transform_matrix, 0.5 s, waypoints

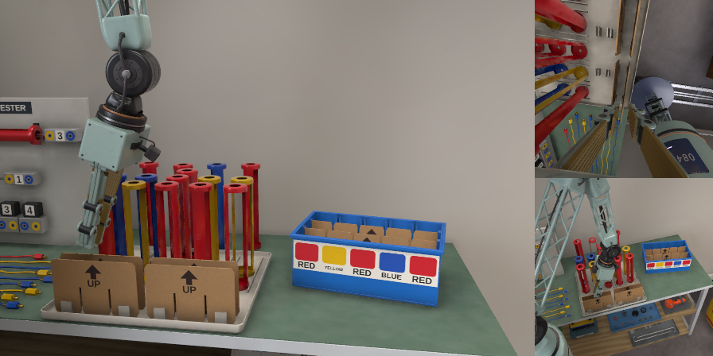R 456 80 982, -28 18 -94, -55 -83 0, 23. Base. Camera 374 -948 1311, 41 89 -22, 91 -42 -1
matrix: 0.785 -0.554 -0.277 0.456 -0.523 -0.832 0.183 0.080 -0.332 0.001 -0.943 0.982; gripper: 0.023
base: 0.000 0.000 0.000

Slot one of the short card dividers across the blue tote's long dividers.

matrix: 0.785 -0.554 -0.277 0.459 -0.523 -0.832 0.183 0.079 -0.332 0.001 -0.943 0.918
